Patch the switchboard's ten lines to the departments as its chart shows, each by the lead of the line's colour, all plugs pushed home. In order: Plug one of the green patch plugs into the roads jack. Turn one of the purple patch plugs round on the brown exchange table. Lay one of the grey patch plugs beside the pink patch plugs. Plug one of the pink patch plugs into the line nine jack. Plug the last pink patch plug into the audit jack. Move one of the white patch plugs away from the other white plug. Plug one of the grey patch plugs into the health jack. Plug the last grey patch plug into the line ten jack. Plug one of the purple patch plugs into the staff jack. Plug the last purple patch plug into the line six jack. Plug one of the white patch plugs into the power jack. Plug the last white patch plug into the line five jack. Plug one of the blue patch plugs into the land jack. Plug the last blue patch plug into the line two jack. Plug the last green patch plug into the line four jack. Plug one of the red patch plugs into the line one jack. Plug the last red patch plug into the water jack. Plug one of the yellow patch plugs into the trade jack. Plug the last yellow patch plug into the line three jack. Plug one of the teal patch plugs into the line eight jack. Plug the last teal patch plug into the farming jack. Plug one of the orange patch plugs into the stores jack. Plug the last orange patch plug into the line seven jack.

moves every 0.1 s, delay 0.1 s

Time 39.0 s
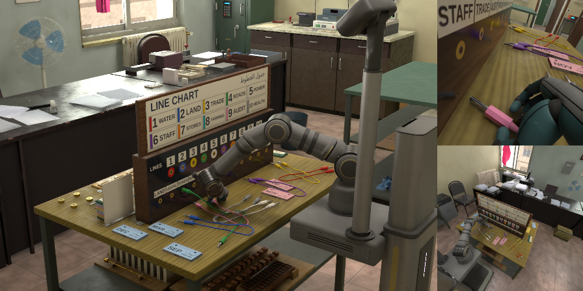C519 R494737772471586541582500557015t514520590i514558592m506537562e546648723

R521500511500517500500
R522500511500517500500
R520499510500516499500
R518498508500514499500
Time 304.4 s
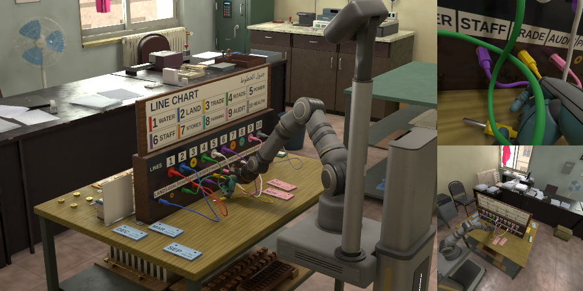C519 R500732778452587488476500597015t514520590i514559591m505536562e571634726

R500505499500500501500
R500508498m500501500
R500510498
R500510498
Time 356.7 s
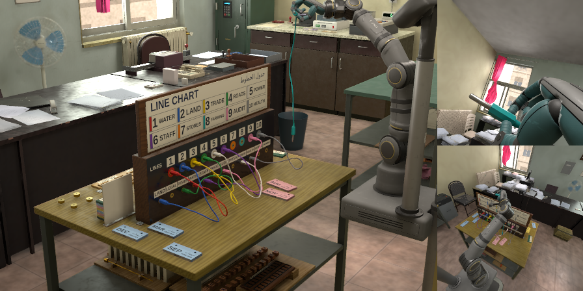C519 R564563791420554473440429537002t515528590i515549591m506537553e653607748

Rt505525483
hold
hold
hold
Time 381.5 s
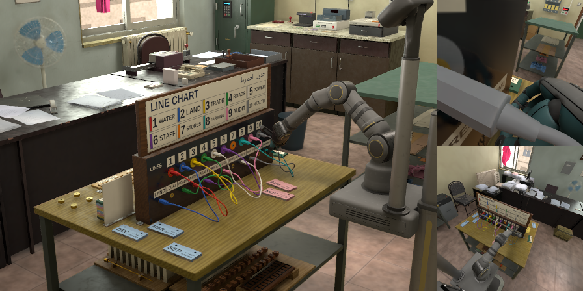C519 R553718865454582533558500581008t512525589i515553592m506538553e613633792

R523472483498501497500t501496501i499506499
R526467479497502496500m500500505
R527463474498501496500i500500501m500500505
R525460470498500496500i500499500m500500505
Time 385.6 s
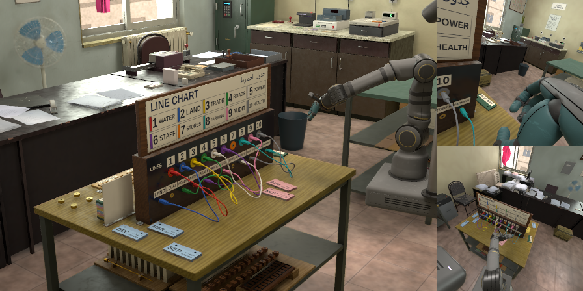C519 R588666822449583524518483597014t513521590i514558591m506537562e685608784

B487425545
B487424545
B486424546
B486424546
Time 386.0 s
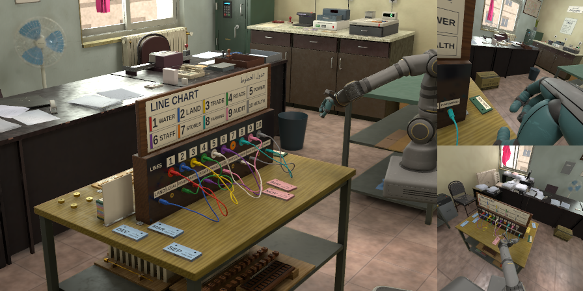C519 R601666833446583517506483598014t513521590i514558591m506537562e703608808

B486424545
B487426544
B487428543
B487430542
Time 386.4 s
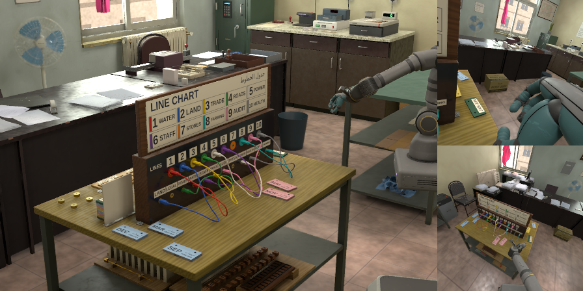C519 R613666847445583510493483598014t513521590i514558591m506537562e717608835

B488433540
B489437538
B489441536
B489446533
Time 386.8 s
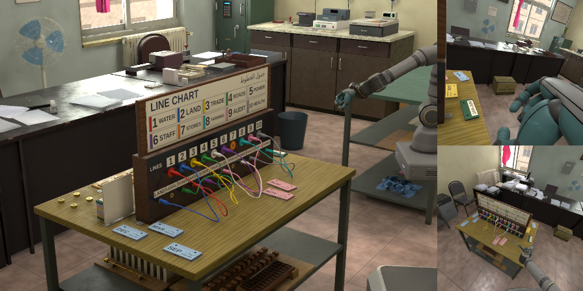C519 R622666860444583504482483597014t513521590i514558591m506537562e726608859

B490451529
B492457526
B493463523
B494469519
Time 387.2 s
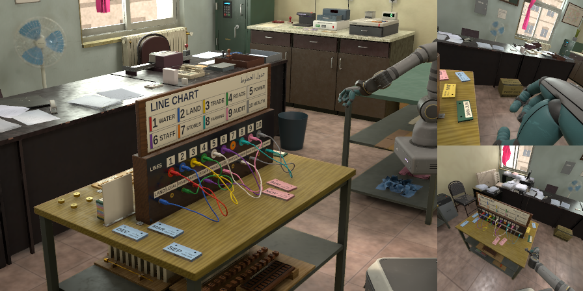C519 R628666869444583499474483595014t513521590i514558591m506537562e731608876

B495475515
B496481511
B497488507
hold
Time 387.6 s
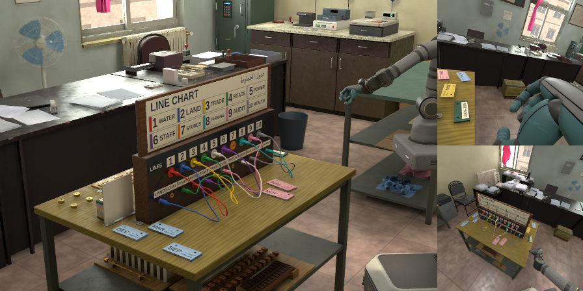C519 R630666875444583497470483594014t513521590i514558591m506537562e733608884

B500498502
B501496503
B501491506
B501487508
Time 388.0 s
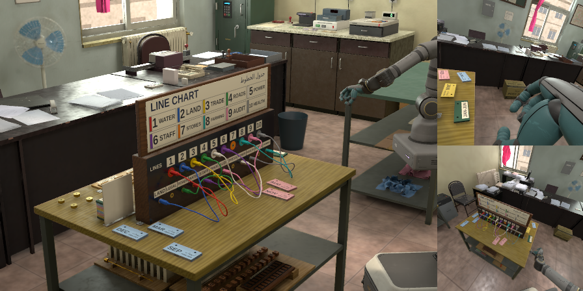C519 R630666875444583497469483594014t513521590i514558591m506537562e733608886

B502483510
B502479513
B503475515
B503471518
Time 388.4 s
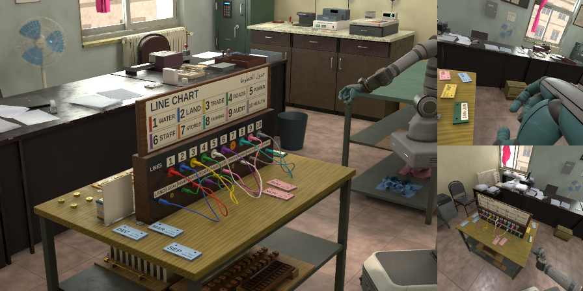C519 R629666878444583495466483593014t513521590i514558591m506537562e732608894

B504468520
B504465522
B505461524
B505457527
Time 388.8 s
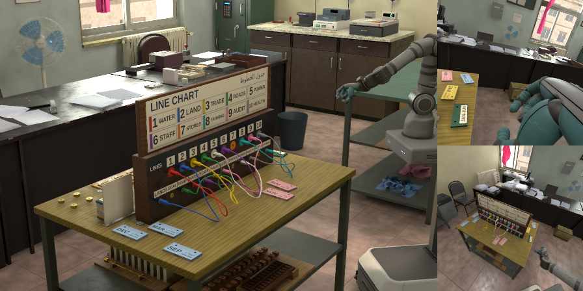C519 R628666885444583492461483591014t513521590i514558591m506537562e729608907

B506454529
B506451531
B507448533
B507445534
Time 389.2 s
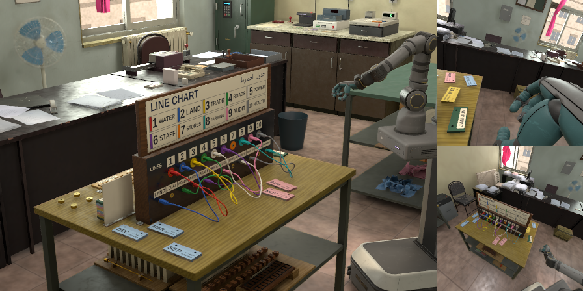C519 R625666894445583487454483587014t513521590i514558591m506537562e724608925

B508443536
B508440538
B508437540
B509435541
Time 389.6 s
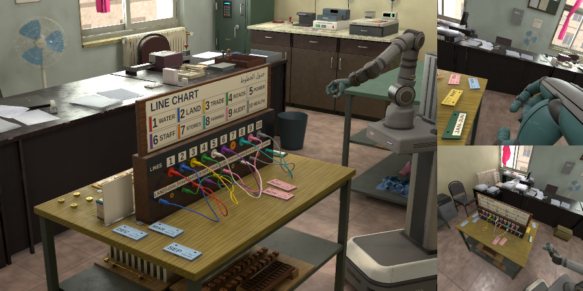C519 R621666906447583481445483582014t513521590i514558591m506537562e716608947

B509433542
B510431543
B510429545
B510427546
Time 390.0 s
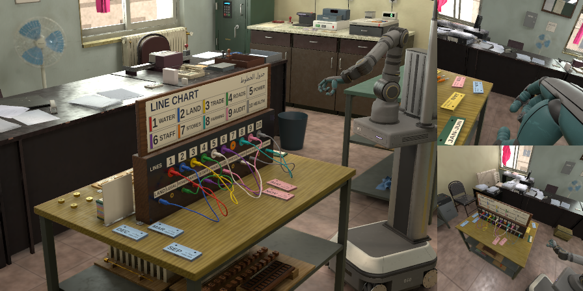C519 R614666918450583475435483574014t513521590i514558591m506537562e703608971

B510425547
B511424548
B511423549
B511422549
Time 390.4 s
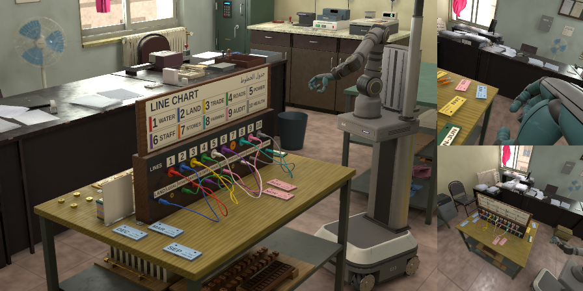C519 R605666931453583468426483565014t513521590i514558591m506537562e685608995

B511421549
B512420550
B512420550
B512420551
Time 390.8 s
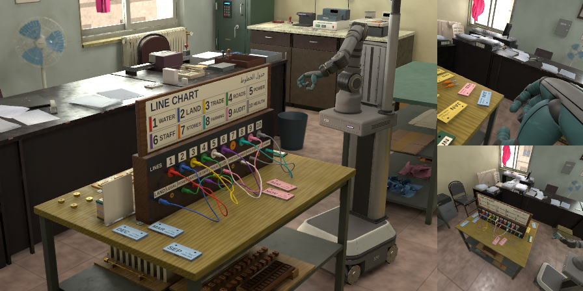C519 R593666943458583462417483553014t513521590i514558591m506537562e664608999

B511420551
B511420551
B512420550
B512421549
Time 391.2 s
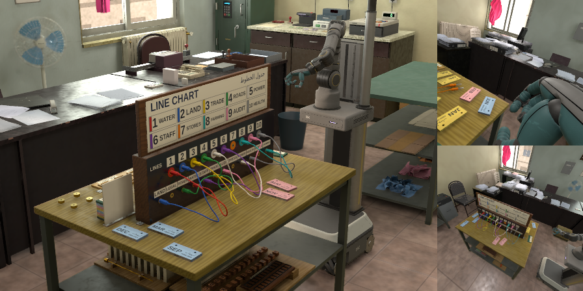C519 R580666953464583456410483541014t513521590i514558591m506537562e639608999

B511422549
B511423549
B511424548
B511425547
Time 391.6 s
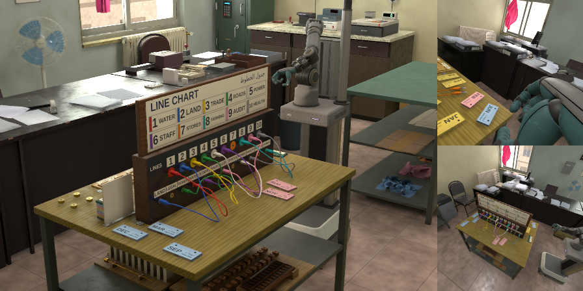C519 R566666961471583452405483528014t513521590i514558591m506537562e613608999

B510426546
B510428546
B510430545
B510432543
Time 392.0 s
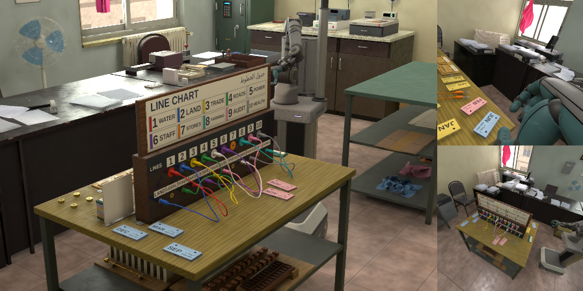C519 R552666966478583448403483515014t513521590i514558591m506537562e586608999

B509433541
B508436540
B508439539
B508442537
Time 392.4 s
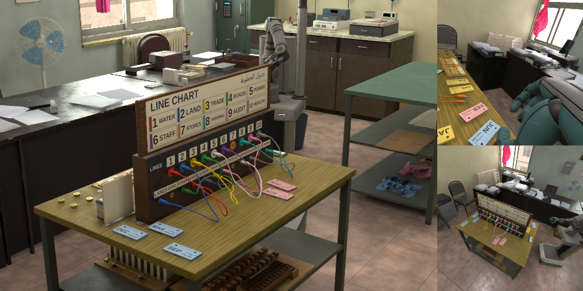C519 R538666970484583446402483504014t513521590i514558591m506537562e562608999

B508444535
B507446533
B506449532
B506453530
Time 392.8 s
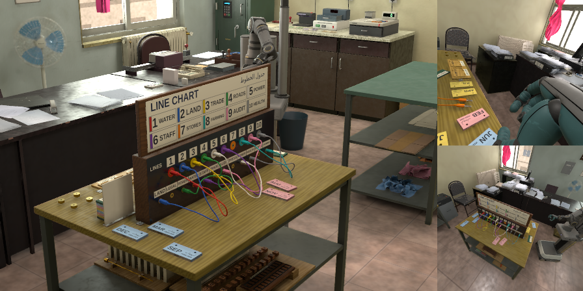C519 R527666971489583445402483494014t513521590i514558591m506537562e540608999

B505457528
B505460525
B504463523
B504466521
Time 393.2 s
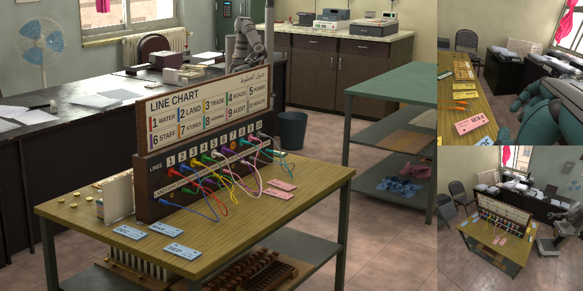C519 R518666972494583444402483486014t513521590i514558591m506537562e524608999

B503470519
B503474516
B503478514
B502481512
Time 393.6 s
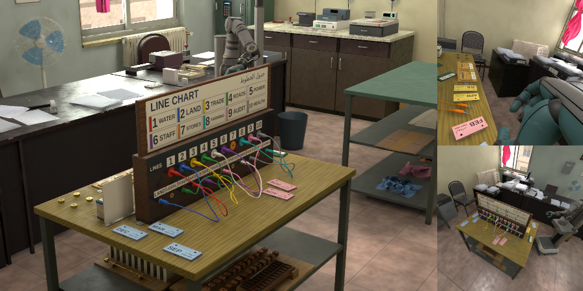C519 R512666972497583444403483481014t513521590i514558591m506537562e514608999

B502485510
B501489507
B501493504
hold
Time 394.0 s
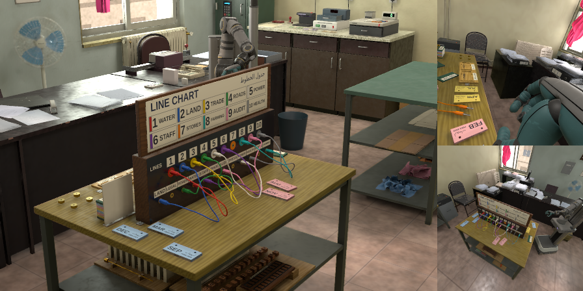C519 R509666971498583444404483479014t513521590i514558591m506537562e509608999

hold
hold
hold
hold
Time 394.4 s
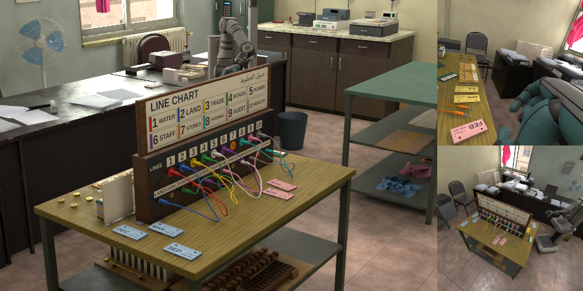C519 R509666971498583444404483478014t513521590i514558591m506537562e509608999

B500499501
B502495504
B504488510
B506481516
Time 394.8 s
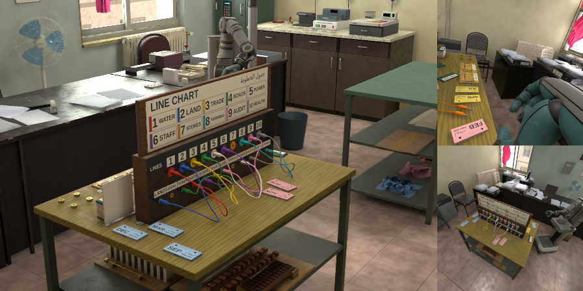C519 R509666971499583444404483477014t513521590i514558591m506537562e507608999

B508474522
B510468527
B512462532
B514457537
